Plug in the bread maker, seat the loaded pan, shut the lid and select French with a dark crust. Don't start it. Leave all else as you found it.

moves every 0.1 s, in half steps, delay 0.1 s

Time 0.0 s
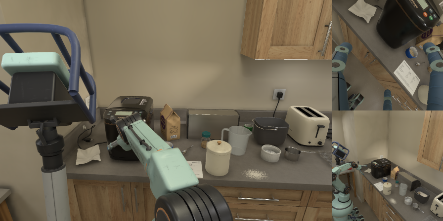C522 R459612434481566573595493532142t500418647i571541647m429541647e509575310

hold
R500496500
R500486500e498488498
R500474500e494472497
R500464500e493460495
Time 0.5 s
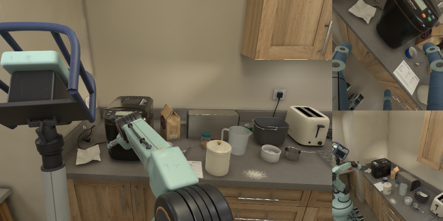C522 R459609434481565573595493532142t500418647i571541647m429541647e508572310

R500456500e494458497
R500446500e496458499
R500450500e496460499
R500458500e496460499
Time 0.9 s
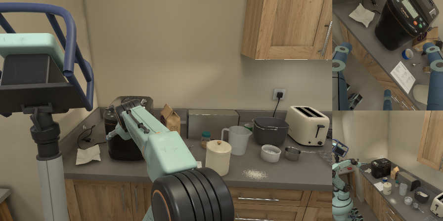C522 R459598434481565573595493532142t500418647i571541647m429541647e507563309

R500460502e496460497
R500458502e496460499
R500458500e498462498
R500456500e498462498
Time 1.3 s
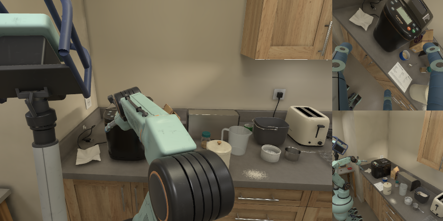C522 R459590435481565573595493532142t500418647i571541647m429541647e506557309

R500458500e498462498
R500458502502500500500e498462498
R500462502e496462497
R500462500e496460497
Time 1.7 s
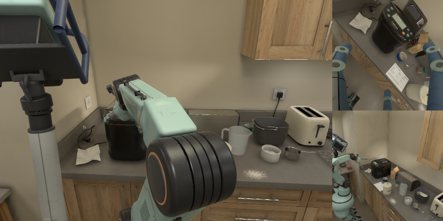C522 R459580435481565574595492532142t500418647i571541647m429541647e506546309

R500460500e496458499
R500460500e494460499
R500468500e494462499
R500480500498500500500e494470499
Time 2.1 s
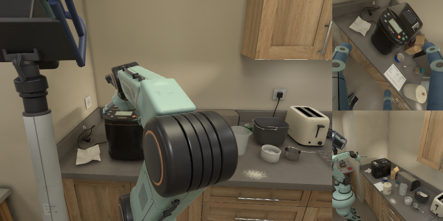C522 R459571435481565574595492532142t500418647i571541647m429541647e505538308

hold
R500502498
hold
hold
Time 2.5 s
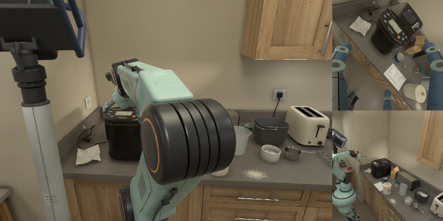C522 R459571434481565573595493532142t500418647i571541647m429541647e504536308

R500498502
R499500506t500503500i497498500m503498500
R499500508499492490500t500505500i496498500m504498500
R499498510499484480500t500508500i493496500m507496500
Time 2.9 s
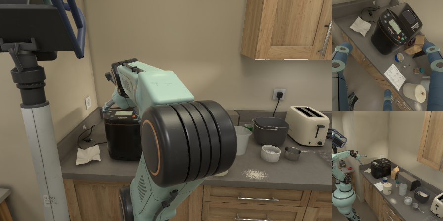C522 R459571435481566573594490534141t500421647i568539647m432539647e504536309

R498498514500480474500t500507501i497498501m503498501
R498496516500478472500t500515503i480488504m520488504
R498498516500476472500t500504500i494497500m506497500
R498498516500476472500t500506499i493496499m507496499
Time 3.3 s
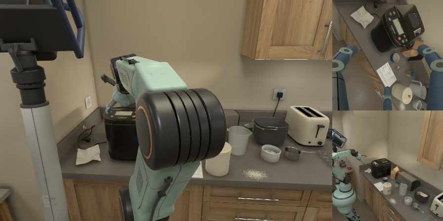C522 R459571438483570569583472549112t500434649i555531650m445531650e502532314

R500500516498476471500t500503498i498499497m502499497
R500500516498476471500t500506499i495497498m505497498
R498500516500476472500t500507499i492496499m508496499
R498500516500474474500t500509500i491495500m509495500
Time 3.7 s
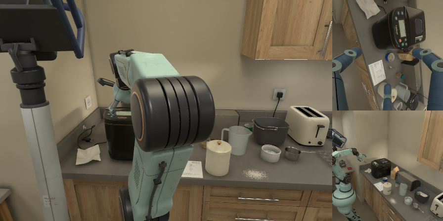C522 R459571441486574565565457563103t500438647i551529647m449529647e500529319

R500502516498474473500t500509500i490494500m510494500
R498502516498474473500t500508500i490494500m510494500
R498502516497474475500t500506500i490494500m510494500
R498500516497474475500t500506500i490494500m510494500
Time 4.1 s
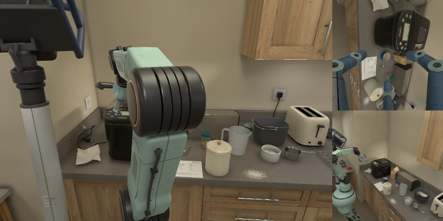C522 R459572444488578562544448573082t500448647i541524647m459524647e497527323

R500502516497474475500t500507500i496497500m504497500
R498502518497474475500t500511500i495497500m505497500
R498504516495474475500t500512500
R498504516495472475500t500510498i485492496m515492496
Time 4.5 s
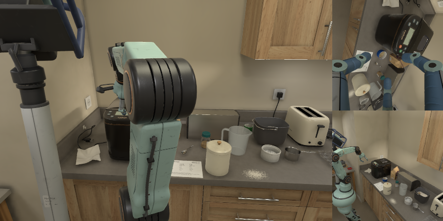C522 R458572448491582557516445582062t500459647i533519647m467519647e494524331

R500504516495472477500t500502500i498499500m502499500
R500504516497472477500t500501500
R498504516497472477500
R498504516495472477500
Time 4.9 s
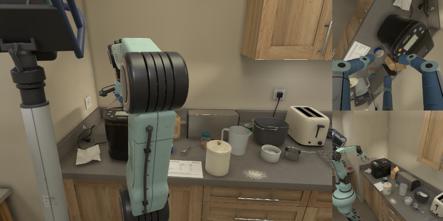C522 R458573451494585553488447584055t500463646i530517647m470517647e492523336

R498506516495470479500
R498506516495470479500
R498506516493470479500
R498506518493470479500
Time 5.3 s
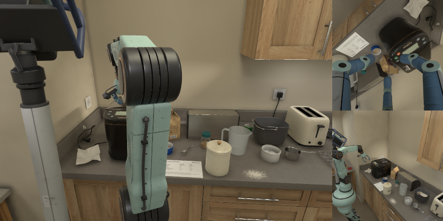C522 R458575455496588548461455580056t500464646i531518647m469518647e490521343

R500506516494470481500
R500506516494470481500
R500506514493470481500
R498508516493470481500
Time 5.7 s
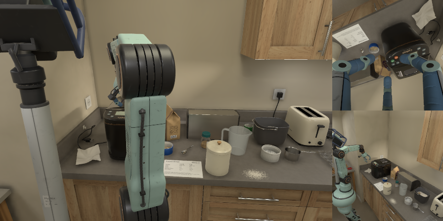C522 R458576458499591542438466571056t500464646i531518647m469518647e487520349

R498508516494470481500
R498508516494468483500
R500508516492468483500
R500508516492468483500
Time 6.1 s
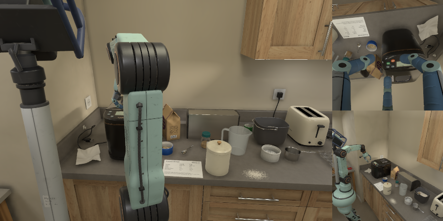C522 R458578461502593538419479555056t500464646i531518647m469518647e485520355

R498510516492468485500
R498510516492468485500
R500510516490468485500
R500510516490468485500
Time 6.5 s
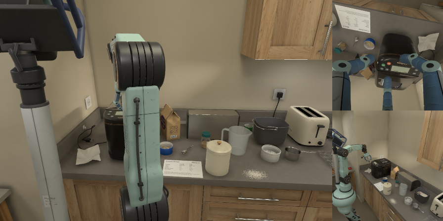C522 R457580464504595532406492534056t500464646i531518647m469518647e483520362

R498512514492468485500
R498510514492468487500
R498508512491470489500
R500508512491474489500
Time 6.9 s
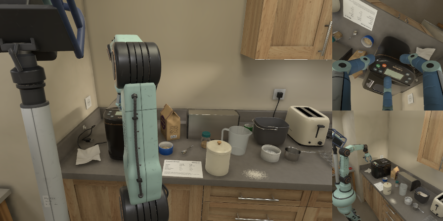C522 R457582467506596527401503514056t500464646i531518647m469518647e481521366

R499506508495484493500
R499504504498494498500
R500500500
hold
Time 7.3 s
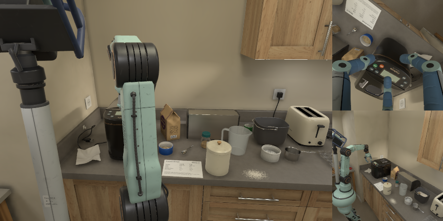C522 R457583468508597525400507504056t500464646i531518647m469518647e480521370

hold
B501501500
B503504500
B505508499
B507512499
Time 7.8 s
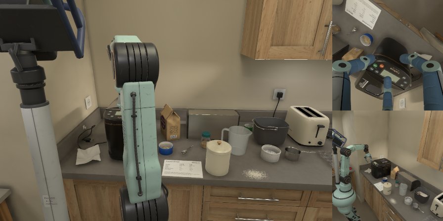C522 R457583469507596525400507504056t500464646i531518647m469518647e478521371

B510515499
B512518498
B514522498
B516525498
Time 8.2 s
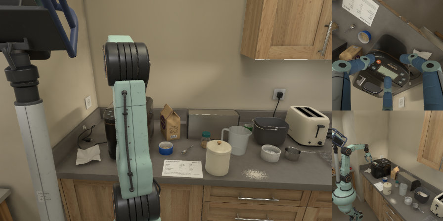C522 R450583474508596525400507504056t500464646i531518647m469518647e471521376

B518527498
B519530497
B521532497
B522534497
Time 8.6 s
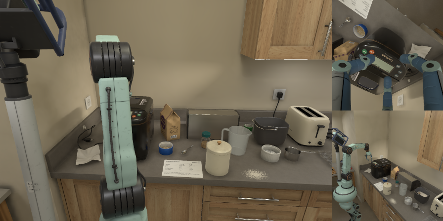C522 R439583482508596525400507505056t500464646i531518647m469518647e459521385

B523535497
R500500500 B524537497
B525538497
B525539496
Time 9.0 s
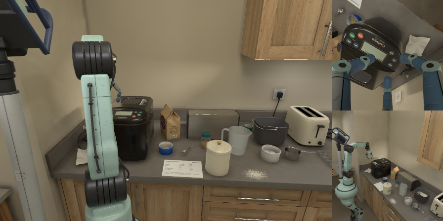C522 R425583493508596525400507506056t500464646i531518647m469518647e443521395

B525539496
B525539497
B525538497
B525538497
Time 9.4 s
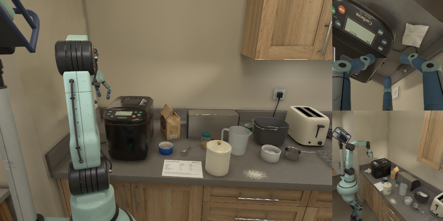C522 R409583505508596525400507507056t500464646i531518647m469518647e427521407

B524537496
B524536497
B522534497
B521532497
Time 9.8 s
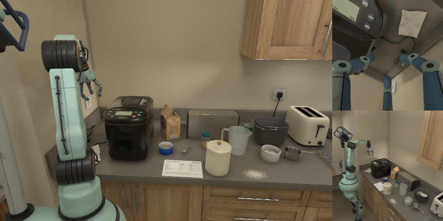C522 R395583516509596525401507508056t500464646i531518647m469518647e412521418

B520530497
B518528498
B516525498
B514522498
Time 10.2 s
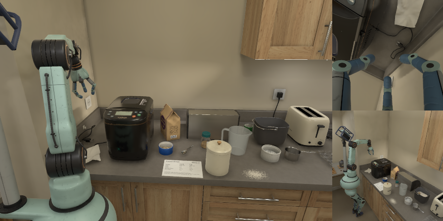C522 R383583526509597525401507509056t500464646i531518647m469518647e400521427

B512519498
B510515499
B508512499
B506509499
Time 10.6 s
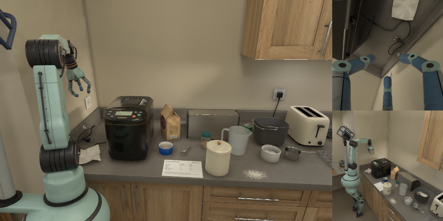C522 R377583531509596525401507509056t500464646i531518647m469518647e394521432

B503505499
hold
hold
hold
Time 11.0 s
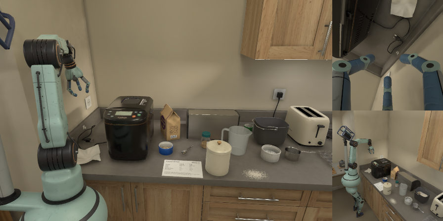C522 R375583532509596525401507509056t500464646i531518647m469518647e393521433

hold
hold
hold
hold
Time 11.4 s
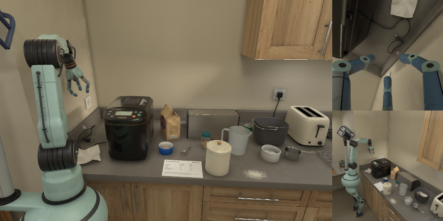C522 R375583532509596525401507509056t500464646i531518647m469518647e393521433

R501526510494500501500
R499554524488500500500
R497578538482500500500
R496592542480500501500
